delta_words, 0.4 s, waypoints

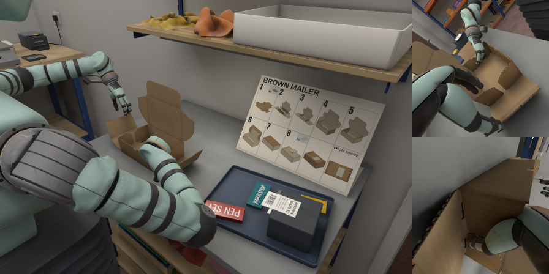R -127 593 817, 57 65 51, -72 10 68, 0, tips 13 33 104, 18 43 106, 2 42 104. L -344 488 1006, 7 100 -5, -74 8 67, 58, tips 13 -4 105, 18 -75 106, 3 -75 106. Base. Camera 1415, 0 52 85, 100 1 0

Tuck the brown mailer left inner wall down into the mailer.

R right 1 down 7 near 1 tipaway 2 tipright 2 open 1t504527486i497480490m501493496 L left 47 down 13 away 43 tipnear 4 tipright 4 open 22t500515499i500486499m500486500 B500500500
